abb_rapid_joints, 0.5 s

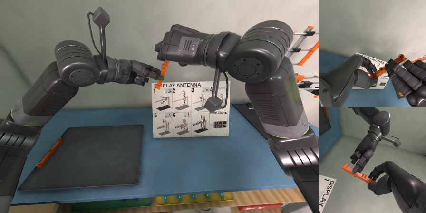R joints 86 17 -37 112 51 -64 -35, 521 46 434, 91 28 -31, -18 93 32, 8, tips 15 35 124, 24 58 126, 7 58 125, -10 40 62, -21 39 56. L joints 89 46 -46 119 66 -69 115, 511 75 374, 23 -89 -39, -95 -30 13, 11, tips 15 -34 124, 24 -60 125, 7 -60 125, -10 -43 56, -22 -42 51. Torso joints 213. Base. Head 9 29. Camera 146 15 515, 80 13 -58, 15 -99 -2
T_ROB_R: MoveAbsJ [85.8,16.7,-37.4,111.5,50.9,-63.6,-34.9], vmax, fine, tool0;
T_ROB_R: g_MoveTo 8.1;
T_ROB_R: Set_thumb [15.4,35.3,124.1];
T_ROB_R: Set_index [23.6,58.4,125.6];
T_ROB_R: Set_middle [6.5,58.4,124.8];
T_ROB_R: Set_ring [-9.7,40.4,61.9];
T_ROB_R: Set_little [-20.7,39.2,56.2];
T_ROB_L: MoveAbsJ [89.0,46.5,-45.9,118.5,66.5,-69.4,115.1], vmax, fine, tool0;
T_ROB_L: g_MoveTo 10.7;
T_ROB_L: Set_thumb [14.7,-34.4,124.4];
T_ROB_L: Set_index [24.1,-59.9,125.2];
T_ROB_L: Set_middle [6.6,-60.4,125.4];
T_ROB_L: Set_ring [-10.0,-42.7,55.9];
T_ROB_L: Set_little [-21.9,-42.0,50.8];
Set_torso [213.1];
Set_base [0.0,0.0,0.0];
Set_head [8.7,28.6];

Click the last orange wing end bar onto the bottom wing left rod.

T_ROB_R: MoveAbsJ [86.0,16.6,-37.4,111.5,50.8,-63.8,-34.7], vmax, fine, tool0;
T_ROB_R: g_MoveTo 0.0;
T_ROB_R: Set_thumb [17.2,50.9,118.9];
T_ROB_R: Set_index [22.0,48.6,122.5];
T_ROB_R: Set_middle [5.6,50.7,121.7];
T_ROB_R: Set_ring [-9.6,41.2,57.4];
T_ROB_R: Set_little [-20.6,39.2,52.7];
T_ROB_L: MoveAbsJ [88.8,50.4,-43.2,118.7,71.1,-69.3,112.1], vmax, fine, tool0;
T_ROB_L: g_MoveTo 21.4;
T_ROB_L: Set_thumb [14.6,-29.9,124.4];
T_ROB_L: Set_index [24.1,-64.2,125.2];
T_ROB_L: Set_middle [6.6,-63.9,125.4];
T_ROB_L: Set_ring [-9.9,-40.4,62.2];
T_ROB_L: Set_little [-21.0,-39.8,56.0];
Set_base [0.0,-0.1,0.0];
Set_head [8.6,28.5];
